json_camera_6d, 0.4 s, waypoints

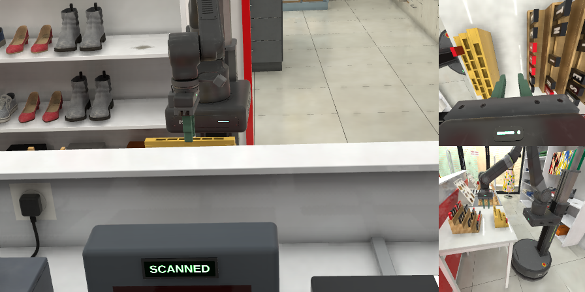R -75 -29 1601, 5 91 41, -11 41 -90, 26. Base. Camera 751, -5 -92 -40
{"arm": {"position": [-0.075, -0.029, 1.601], "rotation": [0.993, -0.002, -0.120, -0.109, 0.411, -0.905], "gripper": 0.026}, "base": [0.000, 0.000, 0.000]}

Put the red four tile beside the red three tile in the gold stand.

{"arm": {"position": [-0.102, 0.044, 1.565], "rotation": [0.992, 0.004, -0.128, -0.119, 0.403, -0.907], "gripper": 0.026}, "base": [0.000, 0.000, -0.001]}
